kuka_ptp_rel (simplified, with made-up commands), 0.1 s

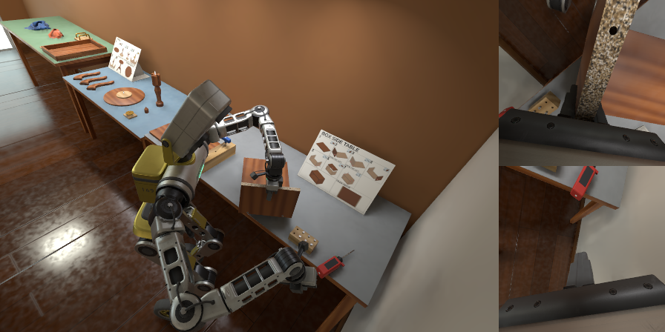R joints 68 62 -55 99 -105 81 -49, 529 -316 938, 43 12 -90, 90 -17 40, 0. L joints 105 30 -101 108 -79 83 -101, 398 82 917, 0 0 -100, -5 100 0, 18. Torso joints 338. Base. Camera 305 -711 1780, -1 75 -66, 99 10 9

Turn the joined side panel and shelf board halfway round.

L: PTP_REL {A1 -0.13, A2 -1.07, A3 -0.56, A4 -3.15, A5 0.32, A6 1.03, A7 1.70}
L: GRIP(0.0)
